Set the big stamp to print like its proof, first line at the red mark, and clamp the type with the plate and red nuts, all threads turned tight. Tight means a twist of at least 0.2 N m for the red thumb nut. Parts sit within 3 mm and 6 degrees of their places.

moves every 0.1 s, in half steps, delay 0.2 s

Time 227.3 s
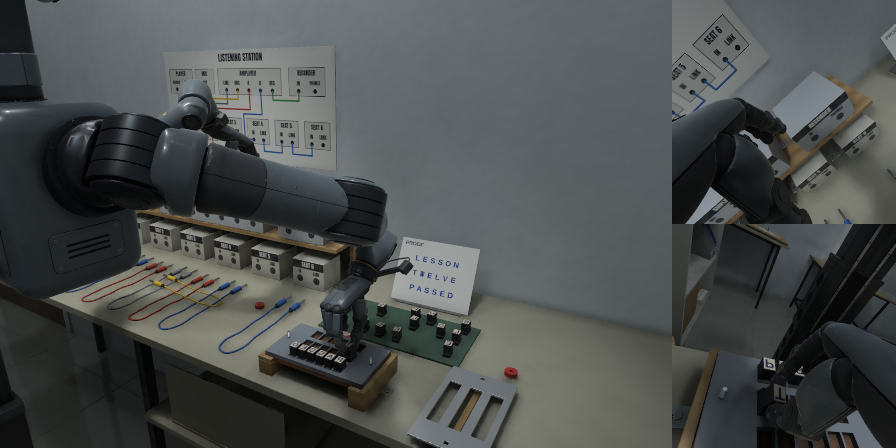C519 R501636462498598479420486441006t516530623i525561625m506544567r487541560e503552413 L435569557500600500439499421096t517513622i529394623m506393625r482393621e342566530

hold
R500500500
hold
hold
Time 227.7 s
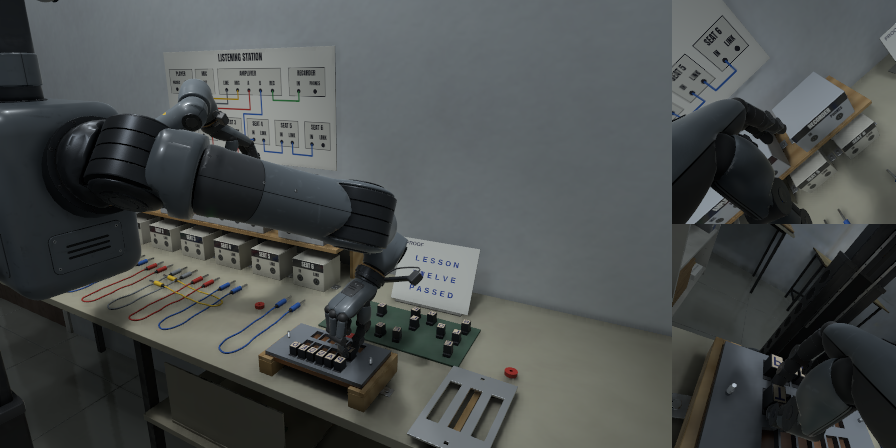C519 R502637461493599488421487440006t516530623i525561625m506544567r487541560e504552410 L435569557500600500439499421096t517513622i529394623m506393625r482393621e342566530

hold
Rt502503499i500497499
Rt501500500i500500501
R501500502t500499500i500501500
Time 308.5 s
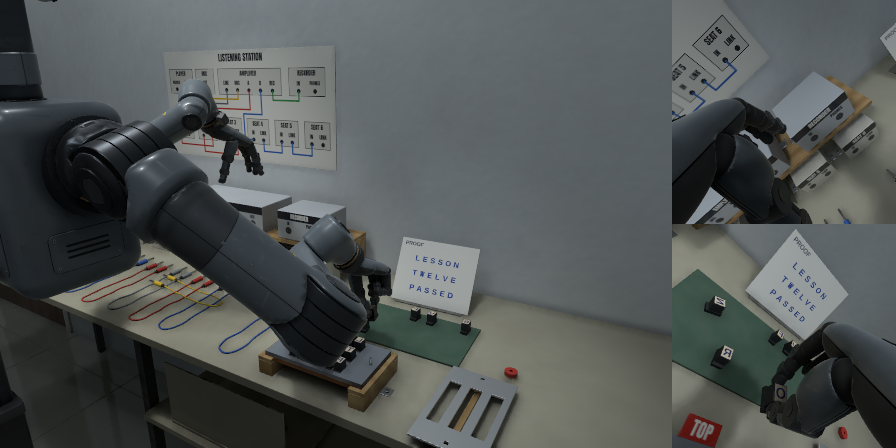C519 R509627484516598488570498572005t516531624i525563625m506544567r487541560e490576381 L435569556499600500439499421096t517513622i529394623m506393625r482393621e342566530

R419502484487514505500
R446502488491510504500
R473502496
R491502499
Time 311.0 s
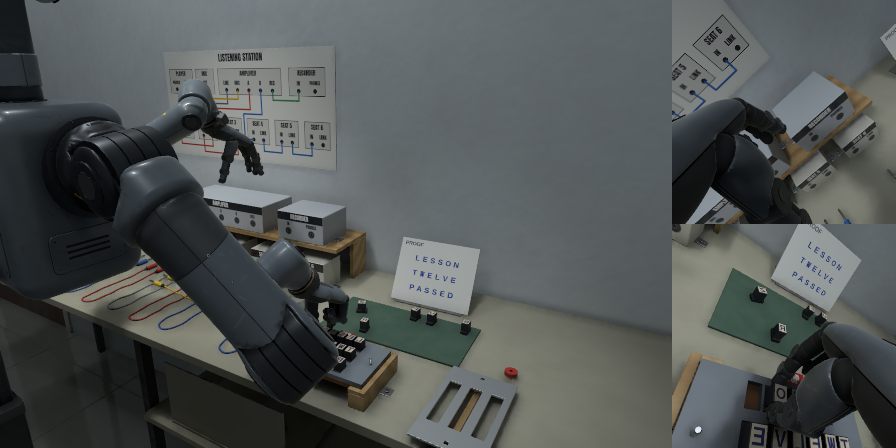C519 R490637479501600501578499562005t516531624i525563625m506544567r487541560e482581373 L435569557500600500439499421096t517513622i529394623m506393625r482393621e342566530

R501500502t500499500i500499500
Ri500501500
Rt500499500i500502500
Rt500498500i500503500
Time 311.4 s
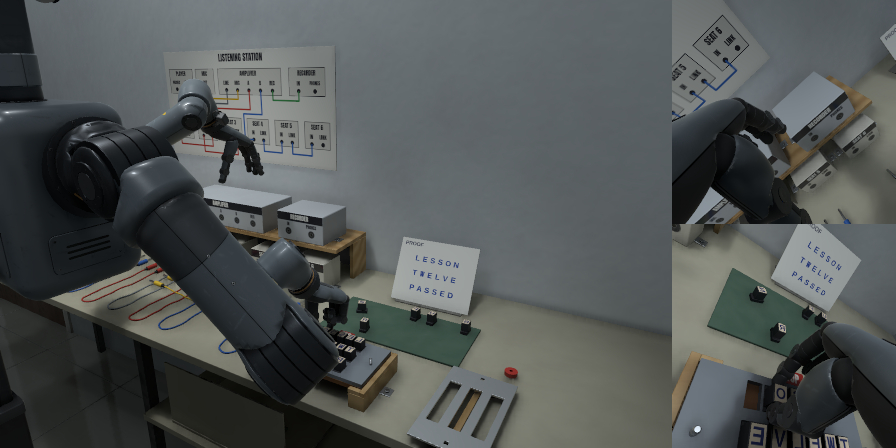C519 R490637479501600501578499562007t516530624i525563625m506544567r487541560e482581373 L435569557500600500439499421096t517513622i529394623m506393625r482393621e342566530

Rt500497500i500503500
Rt500497500
Rm500500503r500500502
R500500500
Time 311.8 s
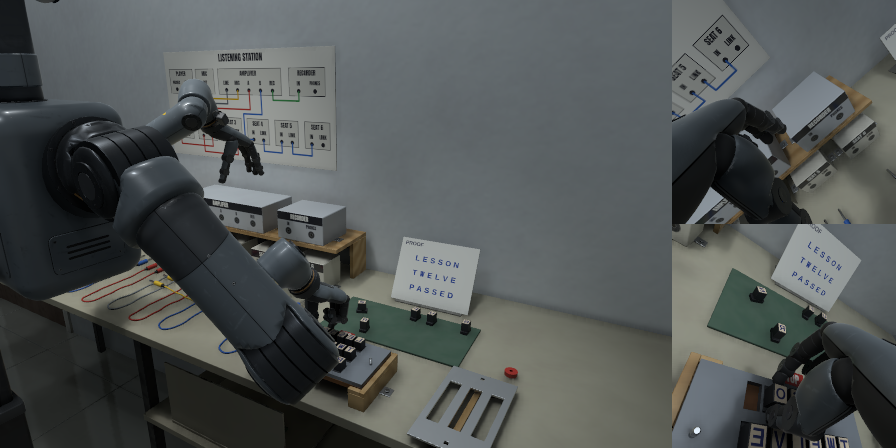C519 R490637479501600501578499562011t516527624i525566625m506544567r487541560e482581373 L435569557500600500439499421096t517513622i529394623m506393625r482393621e342566530

R501500502t501499500m500500502
R501490502
R500474500i500499500r500499501
R501466504500504500500t500498500i500501500m500500502r500499503
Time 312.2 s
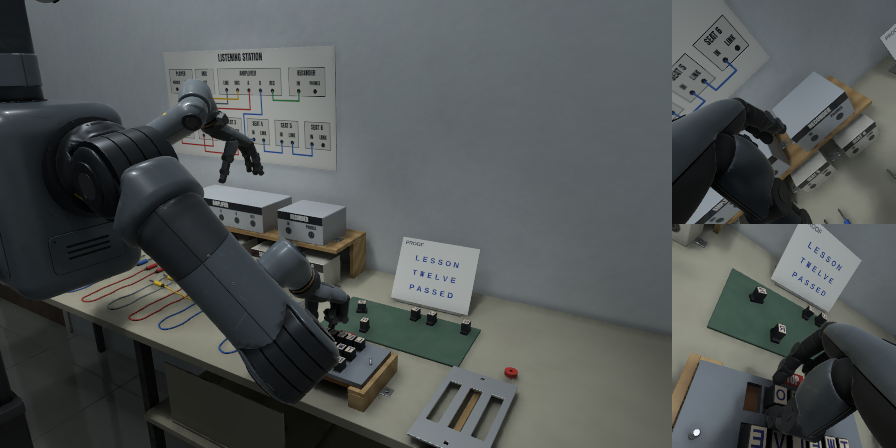C519 R490636479501600501578499562012t517526624i525567625m506544570r487541562e482581373 L435569557500600500439499421096t517513622i529394623m506393625r482393621e342566530

R503470514502510499500m500500504r500499503
R508478533506520500500t500499500r500500503
R515488556510536498500
R520496574512548498500m500500501e478540594
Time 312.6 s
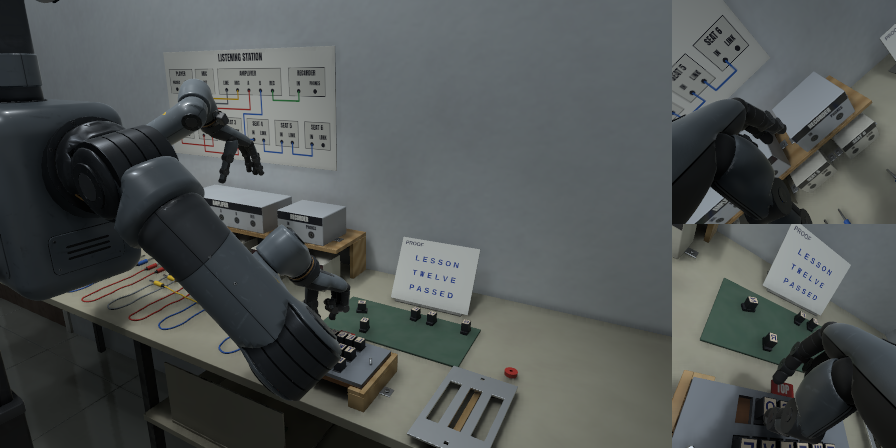C519 R491630482502600503583497556014t517525624i525568625m506544573r487540565e482583377 L435568556500600500439500421096t517513622i529394623m506393625r482393621e342566530

R521498584513554495500m500500501r500500501
R525500589510556494500
R526506591507558495500
R532514588502558499500
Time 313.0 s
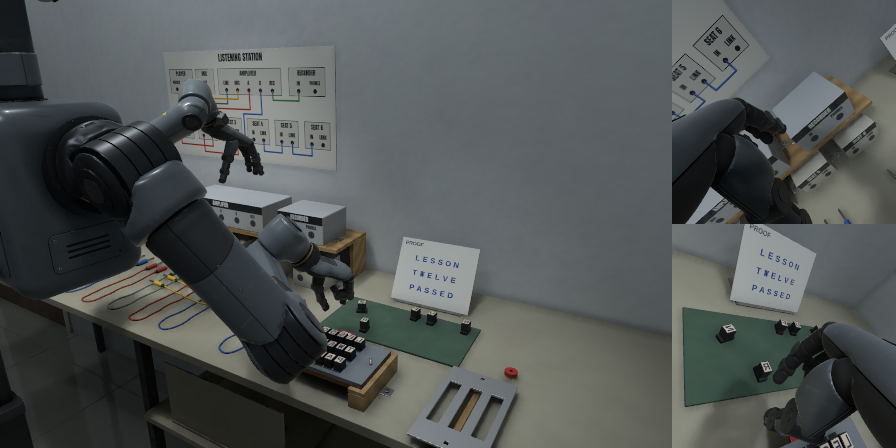C519 R497630500507599510598491520014t517525624i525568625m506544575r487540567e476591400 L435569557499600500439499421096t517513622i529394623m506393625r482393621e342566530

R539526584495556504500e466474646
R539530575493550509500e469456638
R536528561494542511500e478442620
R531526552494536511500e480426610
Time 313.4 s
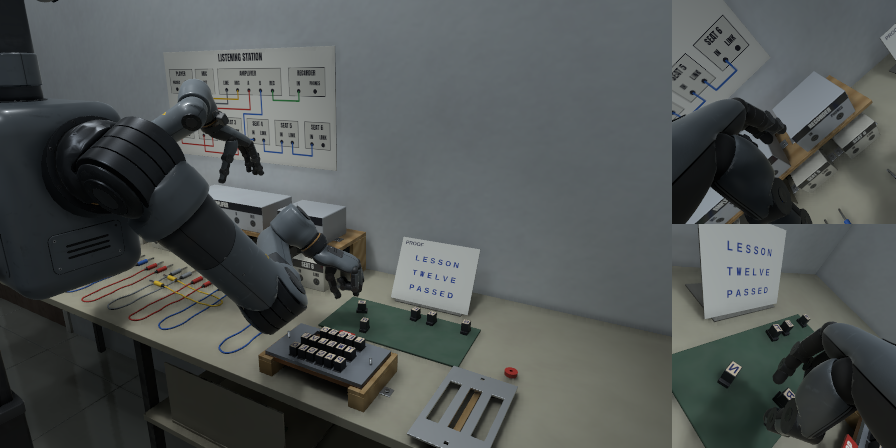C519 R505634518507600504598494479014t517525624i525568625m506544575r487540567e469586431 L435569557499600500439499421096t517513622i529394623m506393625r482393621e341566530

R527520541497530508500e478424598
R523514532498524507500
R517508515500514504500
R506502504
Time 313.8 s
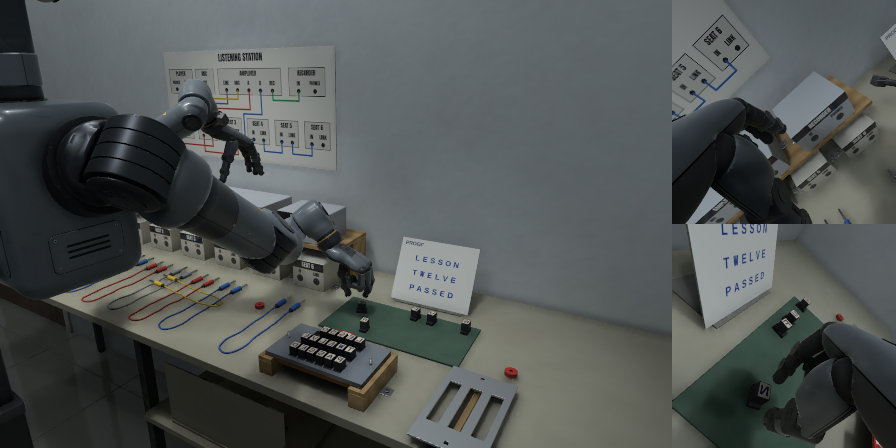C519 R510639527501600500590499457014t517525624i525568625m506544575r487540567e462570453 L435569557499600500439499421096t517513622i529394623m506393625r482393621e342566530

hold
hold
hold
hold
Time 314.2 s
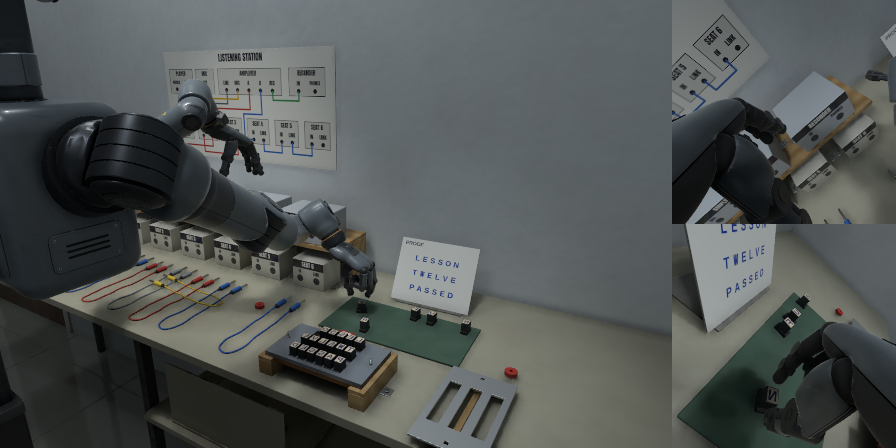C519 R511639528500600500589500455014t517525624i525568625m506544575r487540567e460568456 L435568556500600500439499421096t517513622i529394623m506393625r482393621e342566530

R503506497500502500500
R506514493
R505522492500502500500
R504524494500502500500e479486517
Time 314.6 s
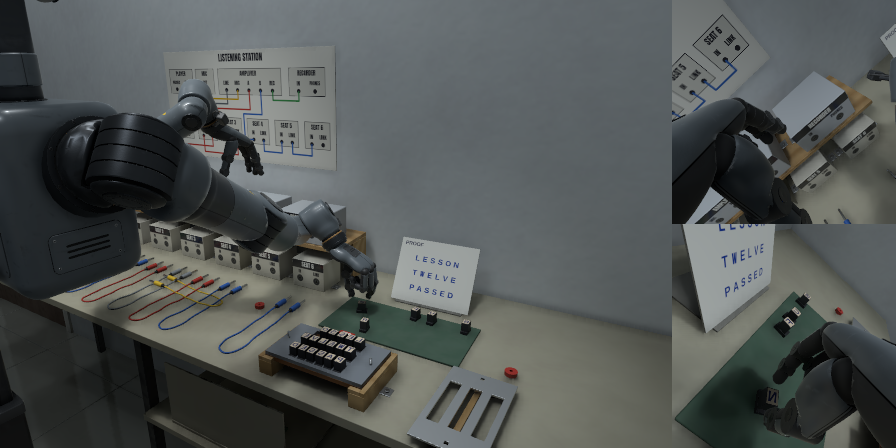C519 R511641527500600500589500454014t517525624i525568625m506544575r487540567e460568456 L435569557500600500439499421096t517513622i529394623m506393625r482393621e342566530

R497520499e483484517
R502514499t500504500i499496500e497488510
R503508497t500506500i499494500e503496503
R505502496t500506500i499493500e503498501
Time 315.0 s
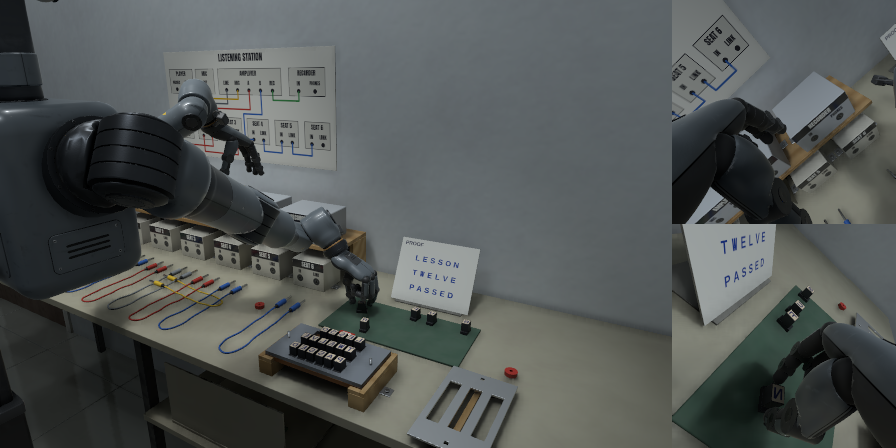C519 R512645527500600500588500453013t517526624i525567625m506544575r487540567e457565459 L435569557500600500439499421096t517513622i529394623m506393625r482393621e342566530

Rt500505500i499493500e501500502
Rt501502499i500496499
Rt501506498i500494497m500500498r500500498
Rm500500497r500500497e507502497
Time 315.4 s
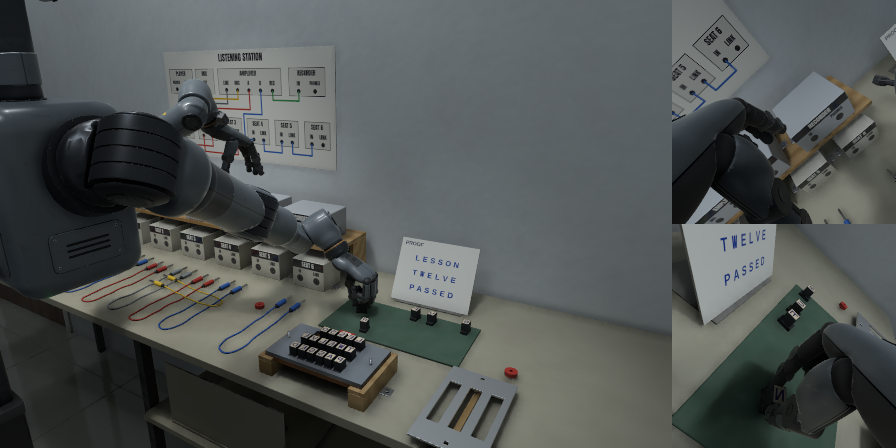C519 R512645526500600500588500453007t516529624i525561626m506544575r487540567e457565459 L435569556500600500439499421096t517513622i529394623m506393625r482393621e341566530

R497488499t501508498i500493498m500500497r500500497
R500468500m500500497r500500497
R503448497
R498442490497496503500t501507499m500500497r500500497
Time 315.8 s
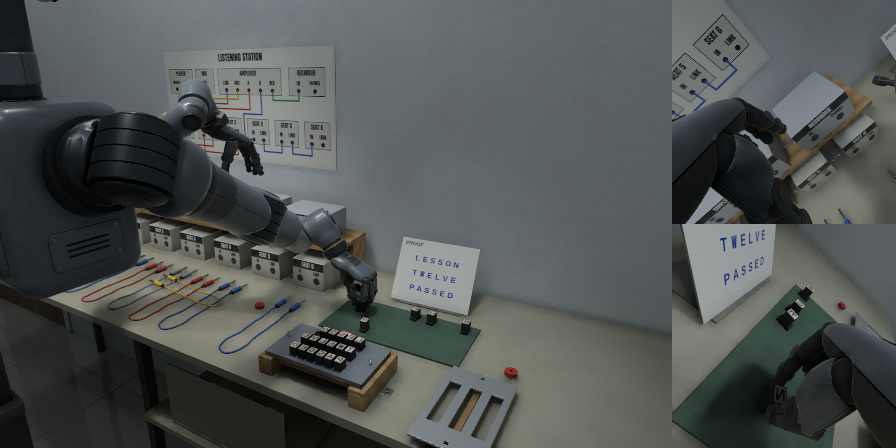C519 R512642526500600500588500453006t516530623i525561625m506544571r487540563e464566455 L435569557500600500439499421096t517513622i529394623m506393625r482393621e341565530

R490452474495486508500e572504447
R484466457491478514500
R478474438486468518500m500500498r500501499
R472474427483462522500
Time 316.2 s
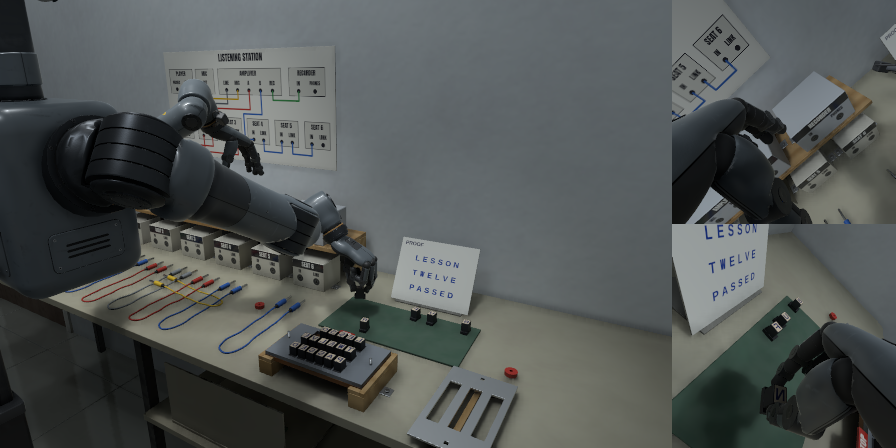C519 R510632521495600496592503461006t516530624i525561625m506544568r487540560e479567443 L435569557500600499439499421096t517513622i529394623m506393625r482393621e341565530

R466480423481456518500
R461484427483450513500
R455492432487446505500e541496422
R450498436491442499500
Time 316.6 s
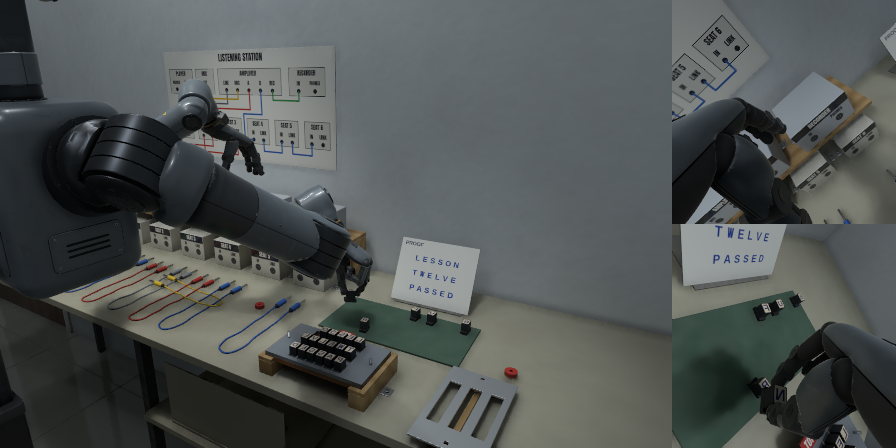C519 R503627505487597481599511491006t516530624i525561625m506544567r487541560e490570425 L435569556500600500439499421096t517513622i529394623m506393625r482393621e341565530

R448504438497438497500
R449504440499438496500
R451504444500442496500
R455504449500446496500
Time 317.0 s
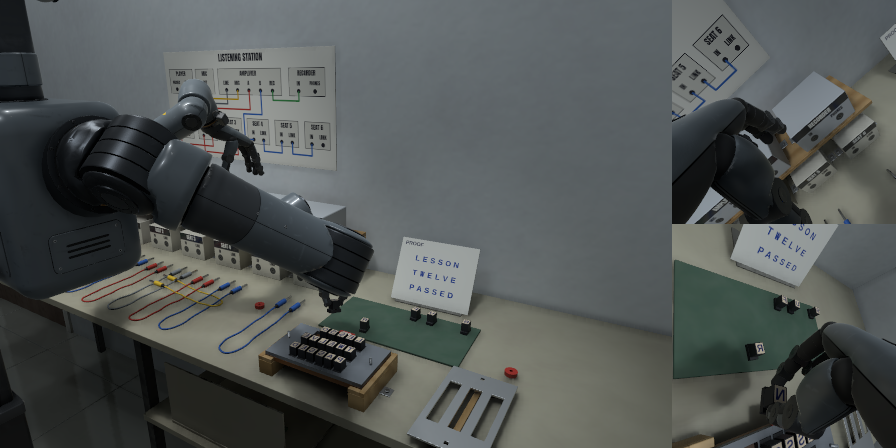C519 R493627491500597475593509535006t516530624i525561625m506544567r487541560e497568408 L435569557500600500439499421096t517513622i529394623m506393625r482393621e342566530

R466502462501460497500
R481500477502476499500
R492502490500488500500
R497502497
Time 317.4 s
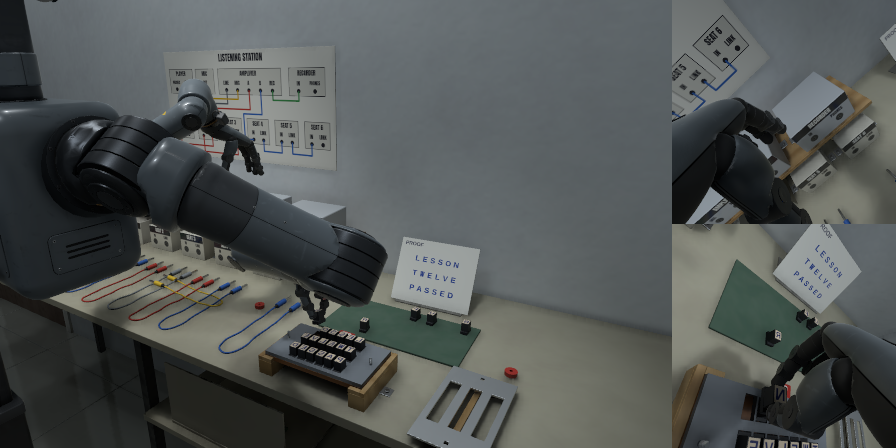C519 R486628483510597478578506562006t516530624i525561625m506544567r487541560e499565397 L435568556500600500439499421096t517513622i529394623m506393625r482393621e342566530

hold
hold
R501514502500506500500
R501526504499510498500t503507498
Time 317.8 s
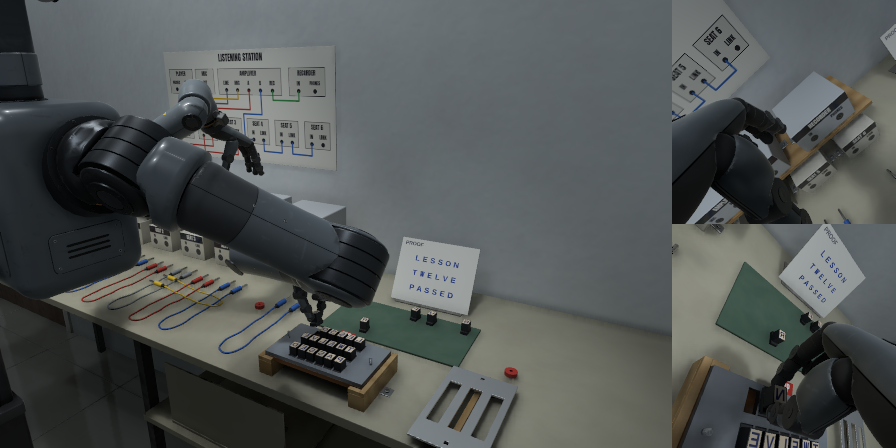C519 R485628482511597477577506563006t516530624i525561625m506544567r487541560e499565396 L435569557500600500439499421096t517513622i529394623m506393625r482393621e342566530

R501528502
R501520502
R500514500
R498508501
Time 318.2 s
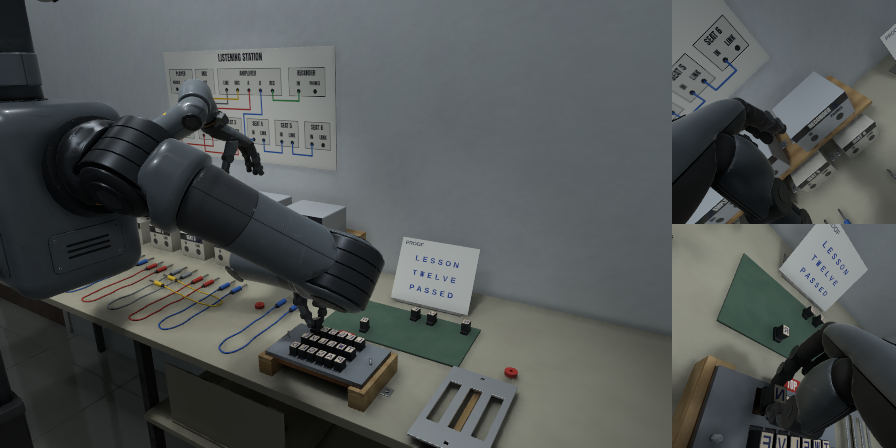C519 R486633483511597476580506560006t517530624i525561625m506544567r487541560e498568398 L435569557500600500439499421096t517513622i529394623m506393625r482393621e342566530

R497504503
R498502505503500501500
R502504499515500505500
R505506490528500511500
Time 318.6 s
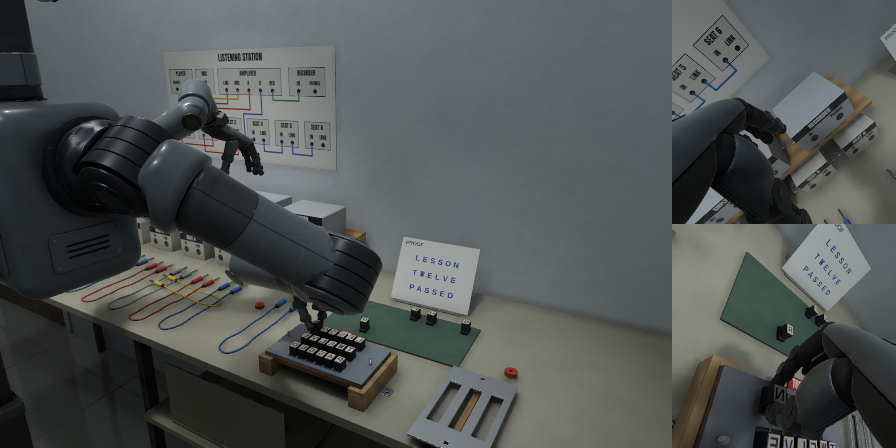C519 R485634484510597477580506560006t517530624i525561625m506544567r487541560e497568398 L435569557500600500439499421096t517513622i529394623m506393625r482393621e342566530

R507510484531500514500
R508510486527500513500
R505508492514500509500
R501504497
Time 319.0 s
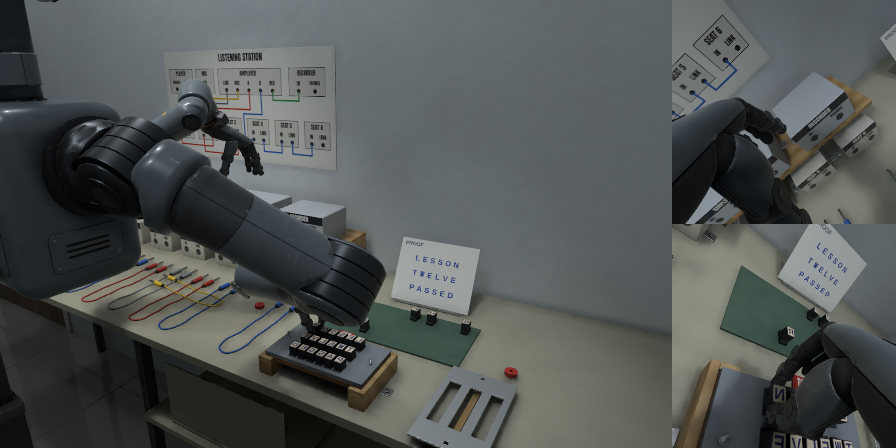C519 R486636482502600497580500560006t517530624i525561625m506544567r487541560e497566386 L435568556500600500439499421096t517513622i529394623m506393625r482393621e342566530

hold
R500500500500500500500
hold
Rt501505499i500495499
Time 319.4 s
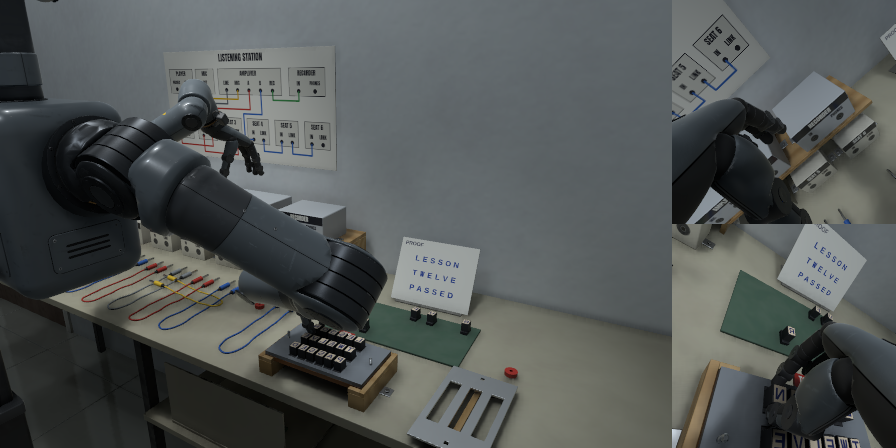C519 R486637482500600499580501561006t517530624i525561625m506544567r487541560e497566384 L435569557500600500439499421096t517513622i529394623m506393625r482393621e342566530

Rt500502500i500498500
Rt500499500i500501500
Rt500499500
Rt500498500i500502500
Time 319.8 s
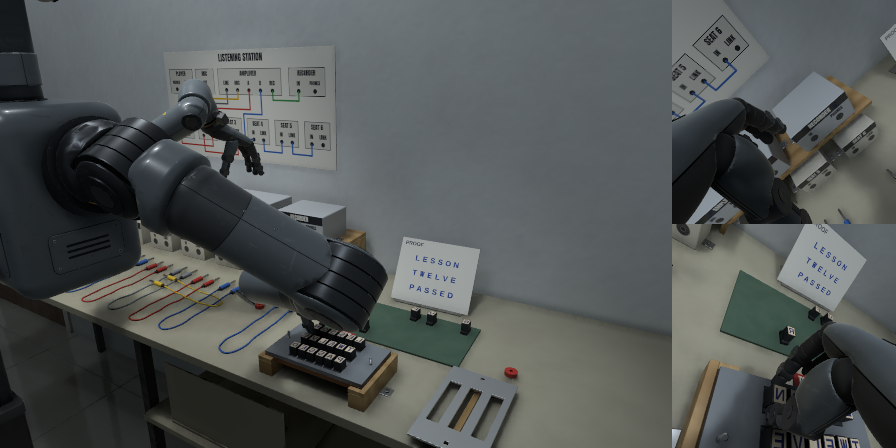C519 R486637482500600499580501561007t516529624i525562626m506544567r487541560e497566384 L435569557500600500439499421096t517513622i529394623m506393625r482393621e342566530

Rt500498500i500502500
Rt500497500i500503500
Rt500499500m500500503r500499502
Rt501500500m500500505r500499504
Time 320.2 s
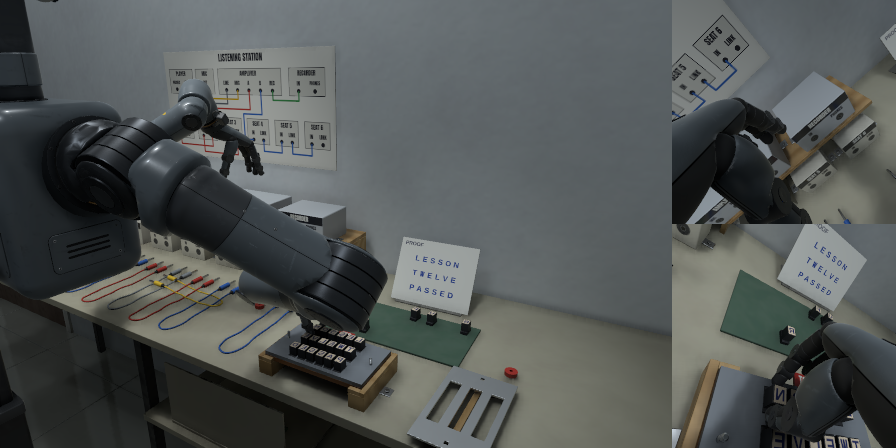C519 R486637482500600499580501561011t516526624i525564626m506544567r487541560e497566385 L435569557500600500439499421096t517513622i529394623m506393625r482393621e342566530

Rt501501500
Rr500500503
R500498500m500500502r500500502
R500496500m500500503r500500502
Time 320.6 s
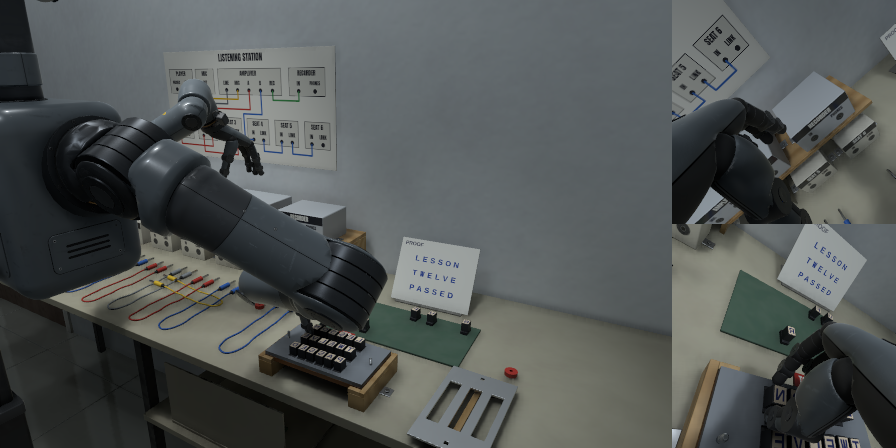C519 R486637482500600499580501561011t517527624i525566626m506544572r487540564e497566385 L435569557500600500439499421096t517513622i529394623m506393625r482393621e342566530

R500484500r500500502
R500470500t500499500i500501500
R507464495500504500500t500498500i500502500
R515466488500508500500t500499500i500501500
R533476474500518500500t500494500i501506500
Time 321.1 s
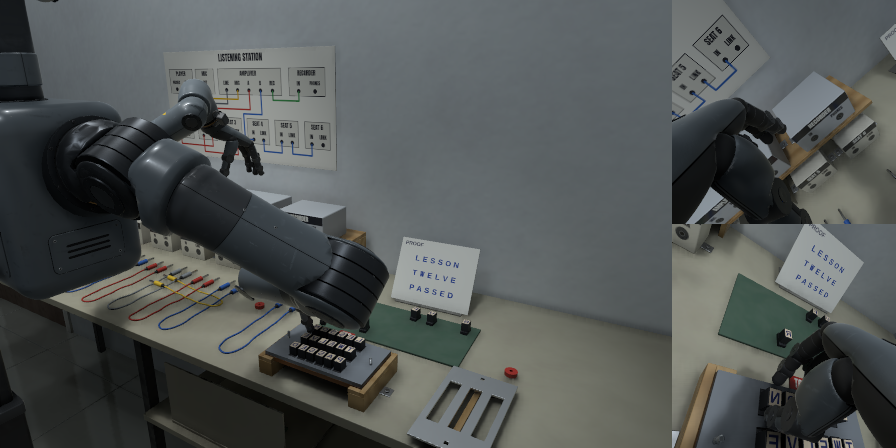C519 R486632482500600499580501560012t517527624i525566626m506544574r487540566e498564384 L435569557500600500439499421096t517513622i529394623m506393625r482393621e342566530

R552484463500526500500t500489500i501511500e507472474
R569488452500534500500t500484500i502515500e507466467
R576488447500538500500t500487500i501513500e503466464
R575488445500540500500i501507499e500468466
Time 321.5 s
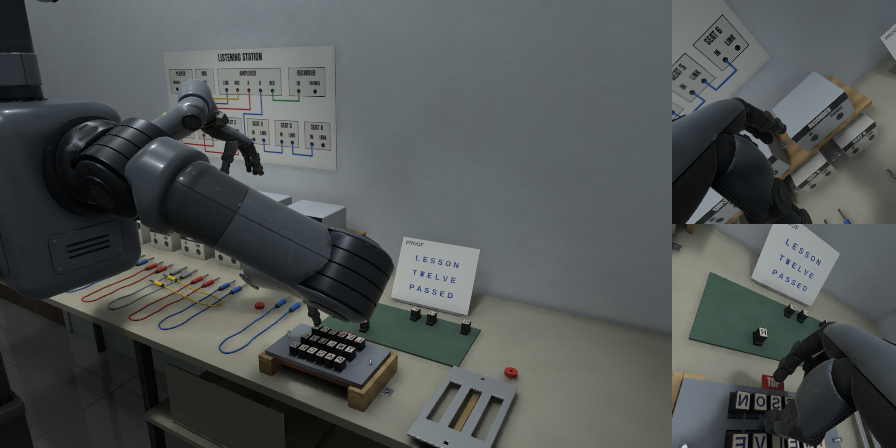C519 R495627475500600499588500547025t517518624i526575626m506544574r487540566e499558378 L435569557500600500439499421096t517513622i529394623m506393625r482393621e342566530

R571488449500536500500e500470472
R552492463500526500500e499480481
R532496477499516498500e500488489
R515498490499508498500
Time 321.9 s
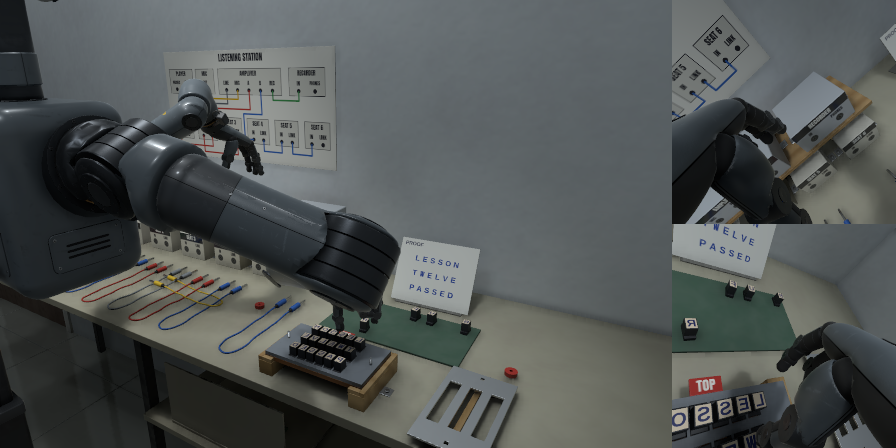C519 R511625464499600500598501522040t517508624i527585625m506544574r487540566e499552372 L435569556500600500439499421096t517513622i529394623m506393625r482393621e342566530

hold
hold
hold
Rt500499500i500502501m500500502
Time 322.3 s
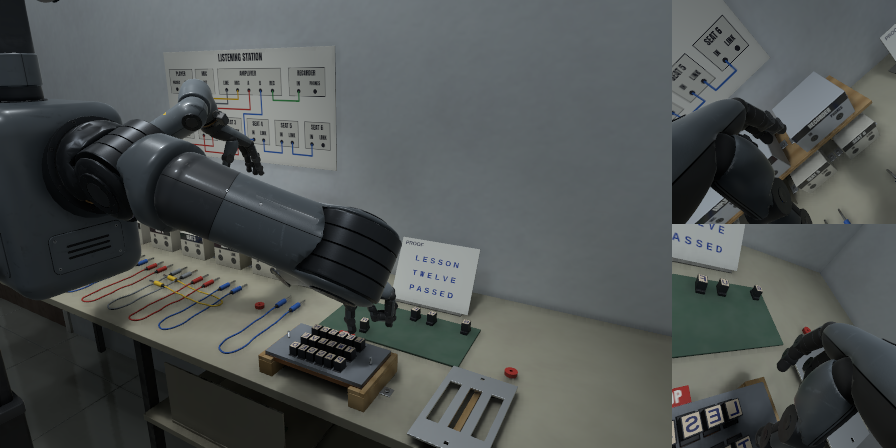C519 R513624462500600500599500516040t517508624i527585625m506544574r487540566e499551371 L435569557500600500439499421096t517513622i529394623m506393625r482393621e342566530

Rt500495500i501507501m500501512
Rt500488500i501512501m500511532
Rt500483498i502517498m500539544
Rt500485498i501511498m500559534
Ri501507498m500543515
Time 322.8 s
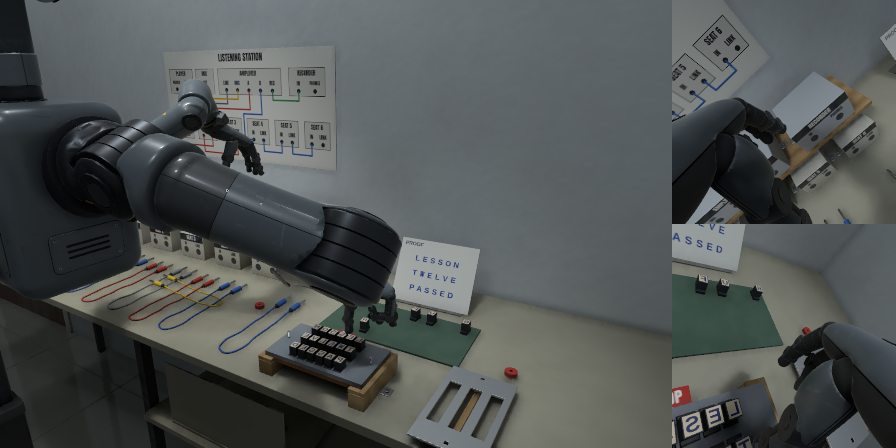C519 R513625462500600500599500516065t517496624i528599626m506556609r487540566e499551371 L435569557500600500439499421096t517513622i529394623m506393625r482393621e342566530

Rm500524501
Rm500511500
Ri500501500m500507500
hold
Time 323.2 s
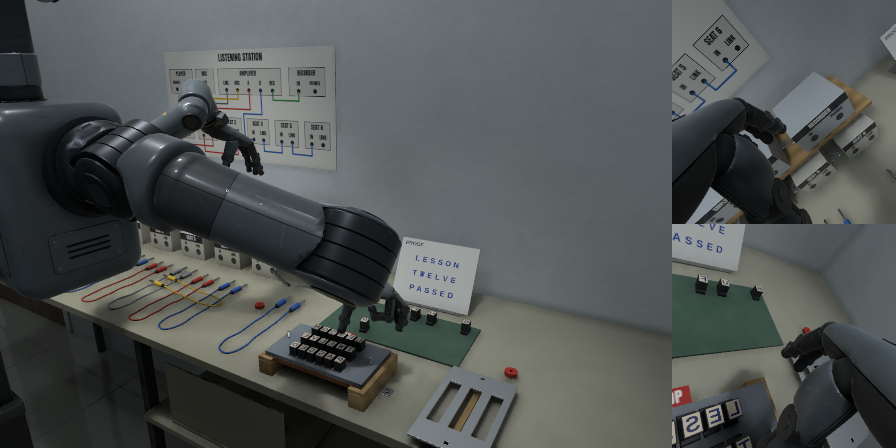C519 R513625462500600500599500516096t516487622i529606624m506604624r487540566e499551371 L435569557500600500439499421096t517513622i529394623m506393625r482393621e342566530

R503500497500502500500t500510502i499492501m500495500 L501502497498498501500t500497501i500503501m500504500r500504500
R515500488500508500500t500516502i499488501m500489500 L504506488497492503500t500491502i499509501m500509500r501510500
R533502474500516500500t500516501i499490500m500488500 L506512476491482505500t500489501i499511501m500512500r501512500
R556506457500528500500t500511500i499493499m500488500 L513522461482470509500t500489501i499512500m500512500r501512500e537498503
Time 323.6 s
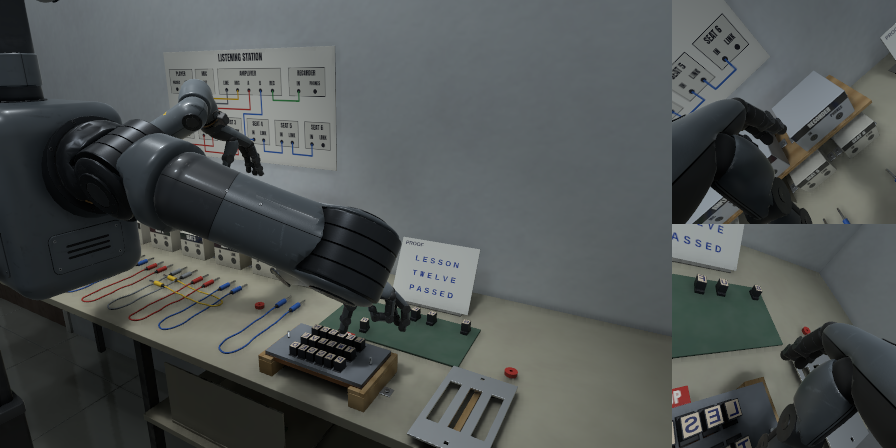C519 R515625461500600500599500514087t517496624i528597626m506601625r487540566e499551371 L435569556499600498441498419094t517509623i529399625m506398625r482398621e343566530

R575510443500538500500t500504500i499493499m500490500 L519532448477460513500t500489500i499511500m500512500r501512500e542484510
R585512437500544500500t500503500i500496500m500495500 L520536441473454513500t500489500i499511500m500512500r501512500e537472514
R587518437500544500500i500496500m500497500 L518538440472452511500t500489500i499511500m500512500r501511500e531470514
R583528438500544500500t500505500i500501500m500499500 L516538440471450507500t500491500i500504500m500505500r500505500e524472512
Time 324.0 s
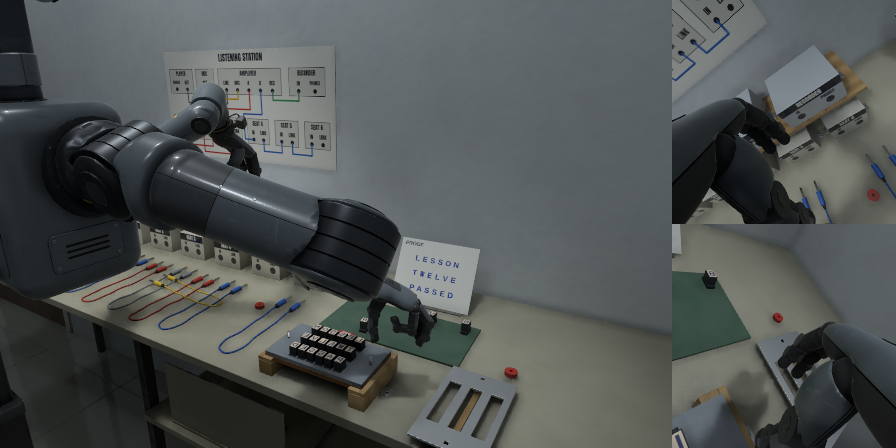C519 R529626450500600500599500488065t517506624i527588625m506588625r487540566e499547367 L438575544493598481466480408064t517494624i527414625m506414625r484414621e351563532

R580538439500542500500t500499500i500500499 L513538439469450503500t500497500i500504500m500504500r500504500e519476510
R575548443499538498500t500499500i500499500m500499500 L513536439468452501500t500498500r500502500e512478508
R566550449499534498500 L513538439470452499500t500500499m500501500e509496501
R548540462499524498500 L513538439471452496500t500491499i500506499m500503499e508530486
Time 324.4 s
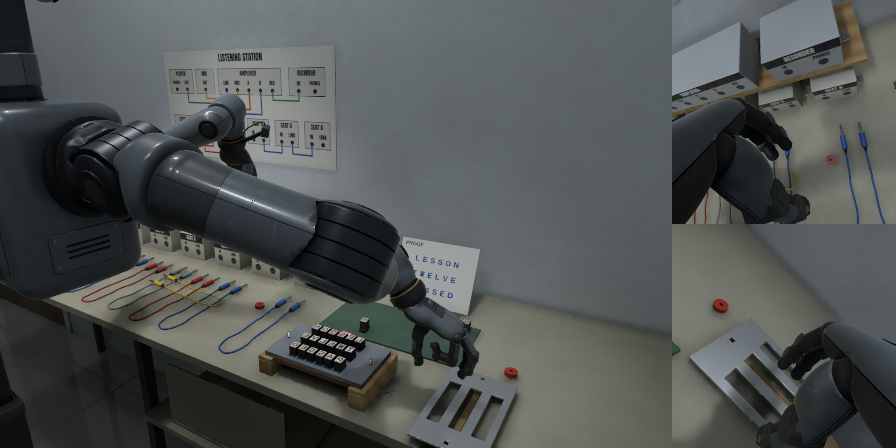C519 R547634437500600500591500458063t517507624i527587624m506587625r487540566e498550368 L442584530501591459501459409050t517487624i526421625m506421625r485421621e355558534

R529524480499514498500 L512540437469452493500t500498500i500501500m500501500
R512510491500506500500 L511538438470450490500i500499500
R501500497500502500500 L510538436472450487500
L510538436473452487500
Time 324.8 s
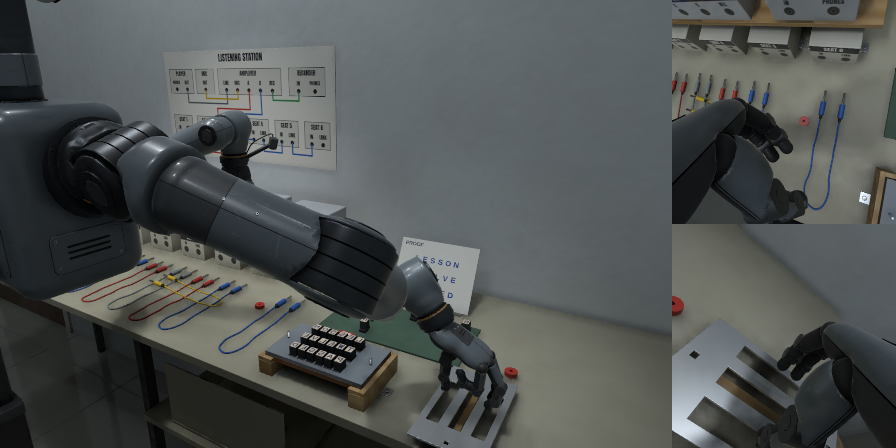C519 R554641431500600500585500447063t517507624i527586625m506586625r487540566e498554370 L445592516523580444530440426044t517483624i526423625m506422624r485421621e355567529

L510540436475452484500
L511540434476452481500
L511542434479454480500
L517546438484460480500
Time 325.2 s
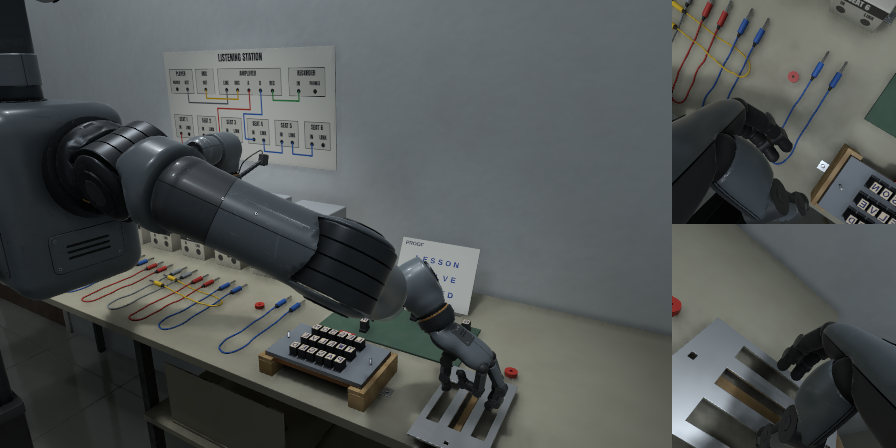C519 R554640431500600500584500446063t517507624i527586625m506586625r487540566e498553370 L449600502552564444544423453046t517484624i526422625m506422625r485421621e350580520

L522552445487466483500
L528556455491478488500e493540447
L531558464495488493500e508542437
L535558474499494496500e520544430
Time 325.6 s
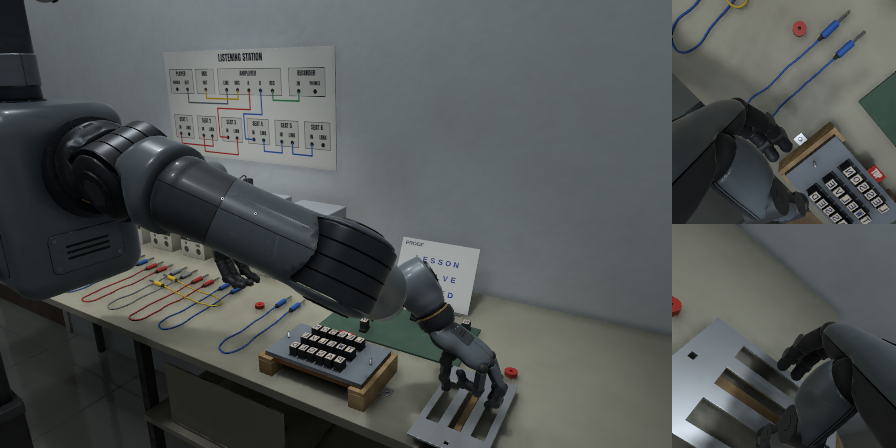C519 R554640431500600500584500446063t517507624i527586625m506586625r487540566e498553370 L454610490572551454543414472046t517484624i526422625m506422625r485421621e345591508

L533554479e524538433
L524542484e522528445
L517530489e516518458
L509516495e508508477
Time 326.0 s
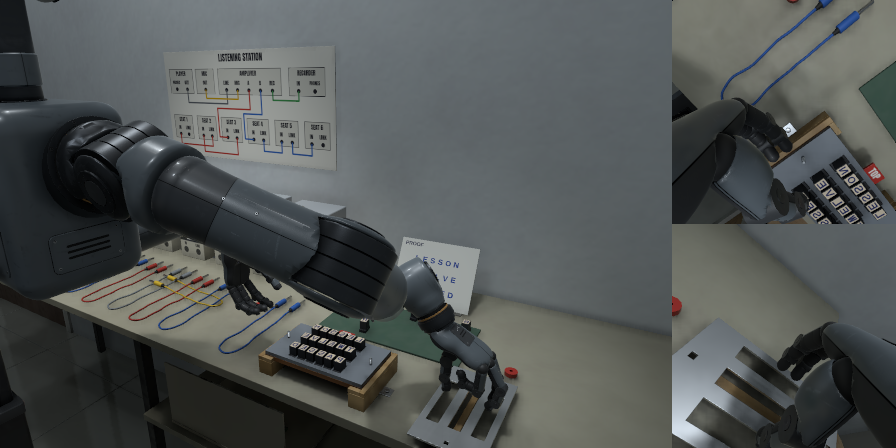C519 R554640431500600500584500446063t517507624i527586625m506586625r487540566e498553370 L461621485574550455542413474046t517484624i526422625m506422625r485421621e349599495

L502504499e503502492
hold
hold
R498510501
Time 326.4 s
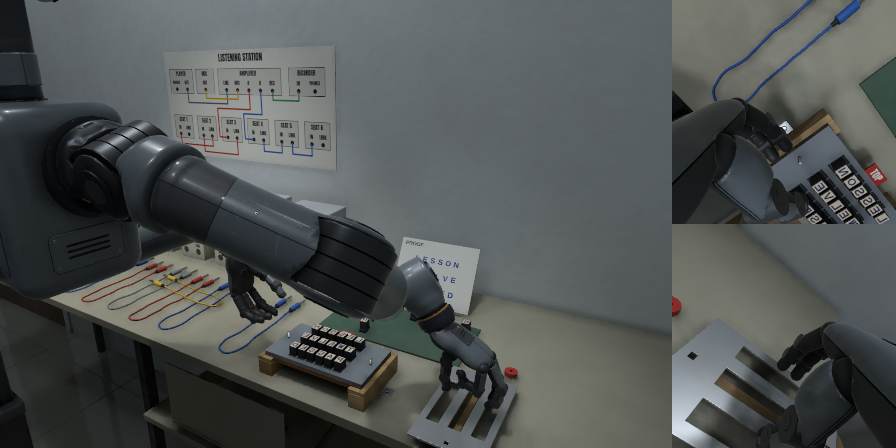C519 R554640431500600500584500446063t517507624i527586625m506586625r487540566e498553370 L462623485574550455543413474046t517484624i526422625m506422625r485421621e351600492

R497522503500502500500
R495532504
R495532504
R498528501
R499520498
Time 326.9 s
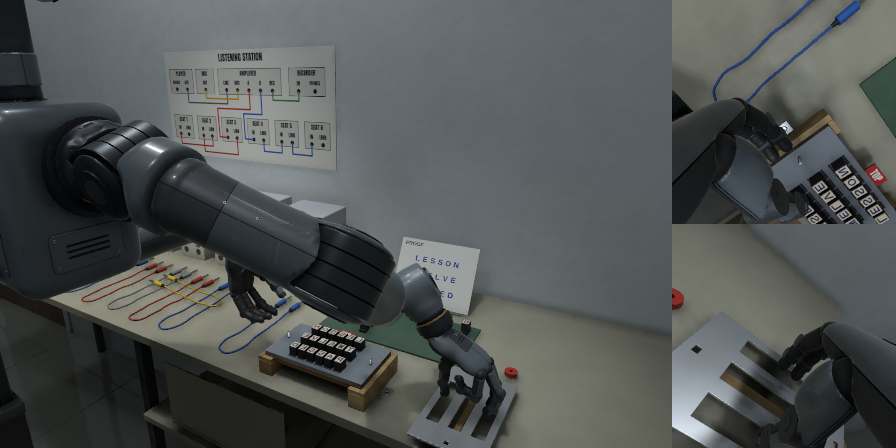C519 R554645432500600500584500446063t517507624i527586625m506586625r487540566e497557372 L462623485574550455543413474046t517484624i526422625m506422625r485421621e351600492

hold
R500502500
hold
hold
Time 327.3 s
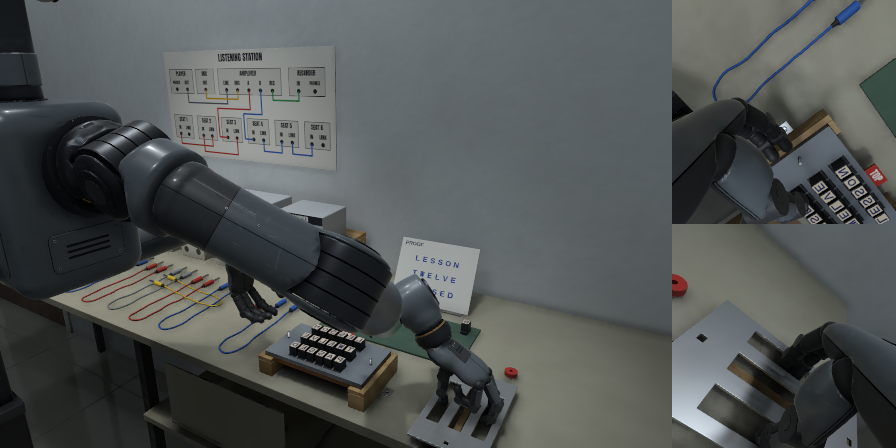C519 R553649431500600500584500446062t517507624i527586625m506586625r487540566e497559372 L462623485574550455542413474046t517484624i526422625m506422625r485421621e351600492

R500502500
Rt500502500i500498500m500497500
Rt500505500i500495500m500495500
hold
Rt500504500i500501500m500501500
R498502501t500504500m500501500
hold
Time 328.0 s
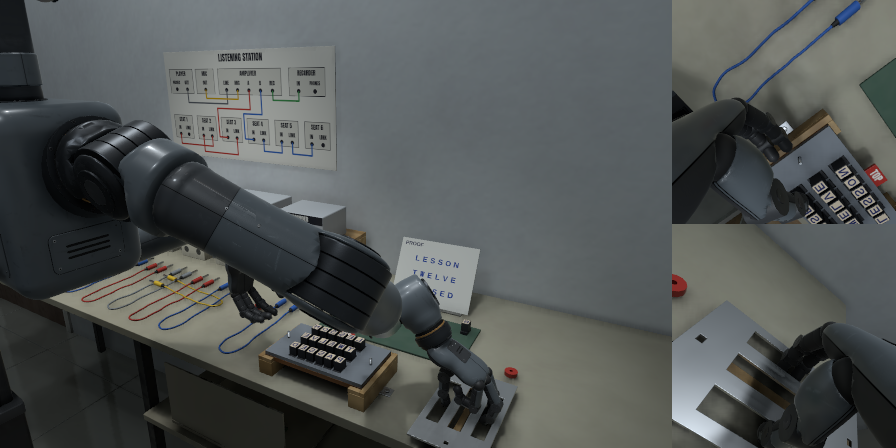C519 R554649431500600500584500446056t517512624i527584625m506584625r487540566e497559372 L462623485574550455543413474046t517484624i526422625m506422625r485421621e351600492

Rt500499500
Rt500508499i500495500m500495499r500500499
Rt501518497i499490499m500490498r500500497
Rt502526495i499487499m500486498
Rm500487498r500500497
Rt502526495i499486499m500485498r500500497
Rr500500497
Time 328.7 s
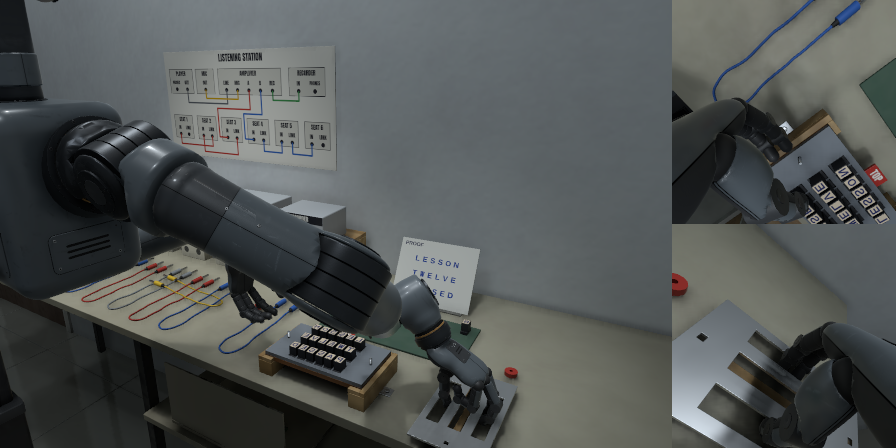C519 R553649432500600500584500446051t517515623i527583625m506583624r487540564e497559372 L462623485574550455543413474046t517484624i526422625m506422625r485421621e351600492

Rr500500497
hold
R500500500m500486497r500501497
R500490500
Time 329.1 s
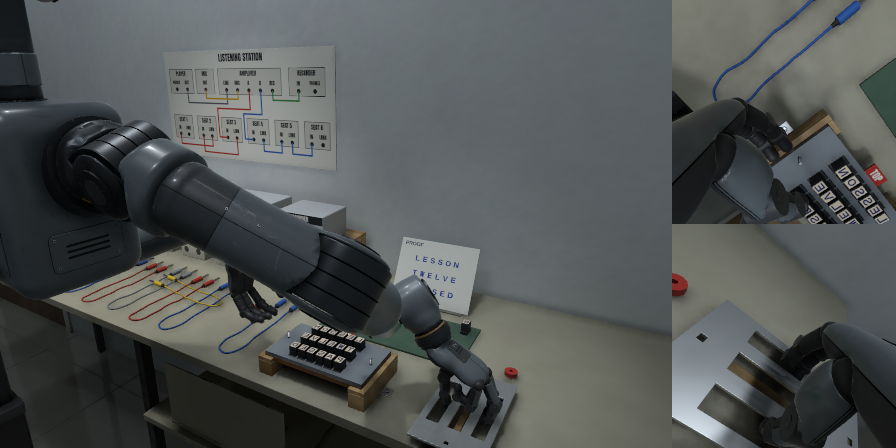C519 R553649431500600500584500446051t516515624i527583625m506583625r487540560e497559372 L462623485574550455543413474046t517484624i526422625m506422625r485421621e351600492

R498478501
R490460506500496500500t503527494r500501499
R478446510500490500500e509460484
R470432516500486500500
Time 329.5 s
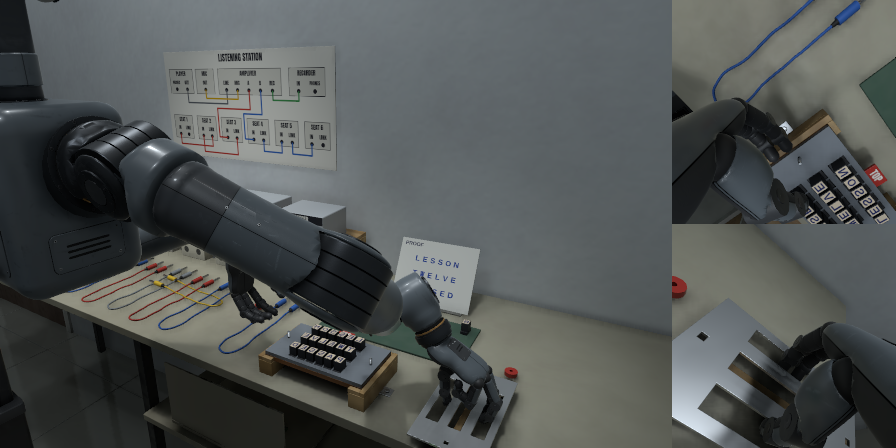C519 R553646432500600500584500446051t516515624i527582625m506583625r487541557e497557371 L462624485574550455543413474046t517484624i526422625m506422625r485421621e351600492

R461428521500480500500
R450444526500470500500
R441466529500460500500
R438486533500454500500
